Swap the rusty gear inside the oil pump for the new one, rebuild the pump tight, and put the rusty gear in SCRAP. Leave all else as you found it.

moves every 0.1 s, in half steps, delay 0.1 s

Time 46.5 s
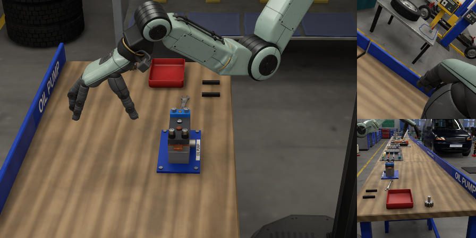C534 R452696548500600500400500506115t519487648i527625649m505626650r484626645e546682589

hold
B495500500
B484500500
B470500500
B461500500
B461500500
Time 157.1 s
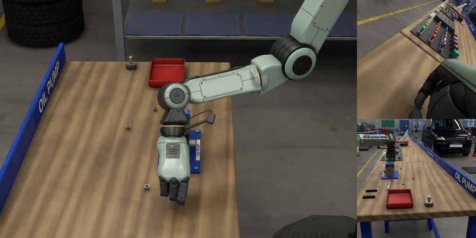C534 R497759541501600500494500400001t523541629i524570631m508553581r487549572e572688601

R499516502
R500508500
hold
hold
R500502500500498500500t500502499
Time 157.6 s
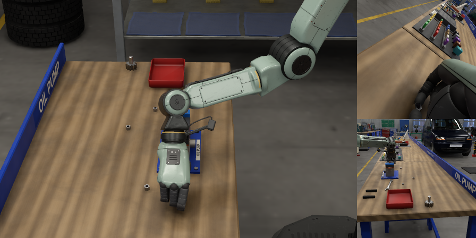C534 R497762541500600500494500400001t523541629i524569630m508553581r487549572e572688601

Rt500501500i500499500
Rt500499500i500501500
hold
Rt500499500i500501500
Rt500498500i500502500
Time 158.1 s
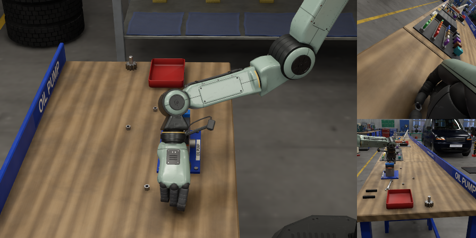C534 R497762541500600500495500400002t523540629i524570630m508553581r487549572e572688601

Rt500496500i499504500
Rt500492501i498509500m500500502r500500502
Rt500490502i498511500m500500505r500499504
Rt500491501i499510500m500500506r500499505
R500500500t500494500i499506501m500500505r500499504
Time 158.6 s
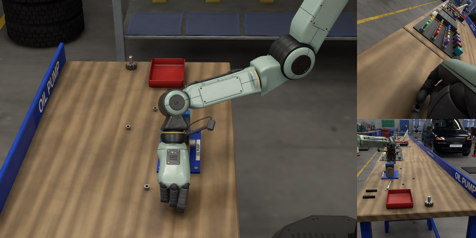C534 R497762541500600500495500400015t523532629i523580630m508553585r487549575e572688601

R499494502t500499500i500500501m499500504r500500503
R499484502t500502499i500499500m499500501
R500470500t500504499i500498499m500500498r500501498
R500454500i500498499m500500496r500500497
R500434500t500502500i500497500m500500501r500500501
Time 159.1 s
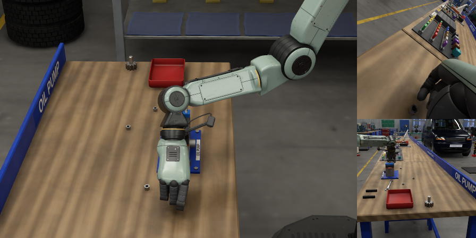C534 R497757541500600500495500400017t523532628i523582630m508553588r487549578e573689601

R500418500t499500500i500499500m500500502r500500502
R501408498t500501500i500499500m500500499r500500499
R500404503500502500500i500499500m500500501r500500501
R496414522500508500500i500498500m500500501r500500501
R492432549501518498500i500500501m500500502r500500502
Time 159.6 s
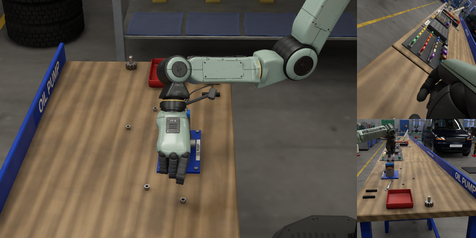C534 R496733542499600500494500400014t523533628i523580630m508552588r487548578e574689602

R488462575500528497500m500500501
R484488594500536497500
R483500602501538498500
R483500602500538500500
R485504600500538500500
